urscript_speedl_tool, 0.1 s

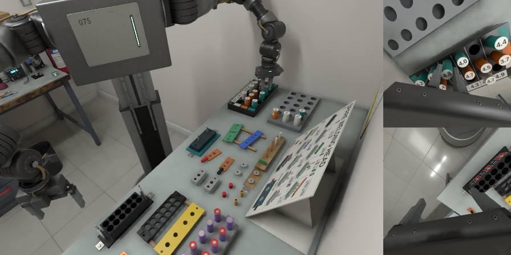R -460 570 353, 0 100 0, 97 0 25, 110. L 315 636 1020, 0 100 0, -99 0 -14, 25. Base. Camera 713, -7 64 76, 99 12 0

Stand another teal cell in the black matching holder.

speedl(in_tool([0.000, 0.000, 0.000, 0.00, 0.00, 0.00]), a=5) # right
rq_move(0) # right
speedl(in_tool([-0.002, -0.001, 0.053, 0.00, 0.00, 0.00]), a=5) # left
rq_move(255) # left
set_base([0.000, 0.000, 0.00])
